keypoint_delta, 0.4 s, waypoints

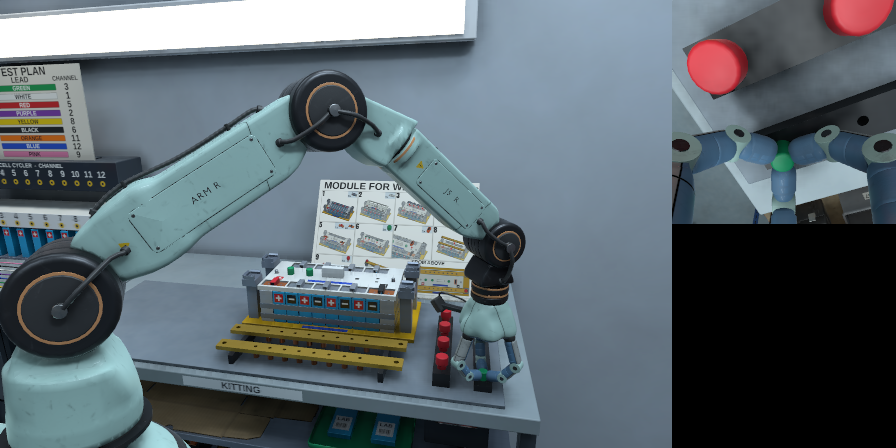R 241 502 735, -1 100 -1, 92 1 39, 10, tips 0 -14 132, 11 6 132, -11 6 132. Base. Camera 526, -1 28 96, 100 3 0

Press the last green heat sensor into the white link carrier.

R460424551509501504491500496t500510493i485491487m515491487 B500500500
